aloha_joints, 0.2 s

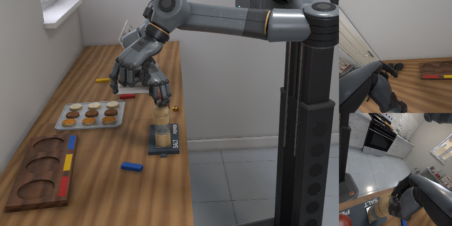R joints 58 43 -73 102 97 -56 -54, 461 18 1033, 0 0 -100, -38 93 0, 22, tips 17 27 123, 25 66 125, 6 64 125, -13 40 66. L joints 25 77 -25 117 51 -69 72, 600 338 1221, 7 -19 -98, -91 -42 1, 46, tips 17 -4 124, 27 -88 125, 6 -44 75, -13 -40 66. Torso joints 869. Base. Camera 751 1391 1610, -21 -89 -41, -97 25 -6
[0.435, 1.345, -0.437, 2.038, 0.893, -1.207, 1.260, 0.48, 0.017, -0.004, 0.124, 0.027, -0.088, 0.125, 0.006, -0.044, 0.075, -0.013, -0.040, 0.066, 1.011, 0.745, -1.267, 1.772, 1.699, -0.974, -0.937, 0.22, 0.017, 0.027, 0.123, 0.025, 0.066, 0.125, 0.006, 0.064, 0.125, -0.013, 0.040, 0.066, 0.869, 0.000, 0.000, 0.000]

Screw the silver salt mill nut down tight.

[0.436, 1.345, -0.438, 2.039, 0.893, -1.209, 1.261, 0.48, 0.017, -0.003, 0.124, 0.027, -0.088, 0.125, 0.006, -0.044, 0.075, -0.013, -0.040, 0.067, 0.991, 0.787, -1.283, 1.839, 1.604, -0.886, -0.759, 0.17, 0.017, 0.032, 0.123, 0.025, 0.062, 0.124, 0.006, 0.060, 0.124, -0.013, 0.040, 0.066, 0.869, 0.000, 0.000, 0.000]
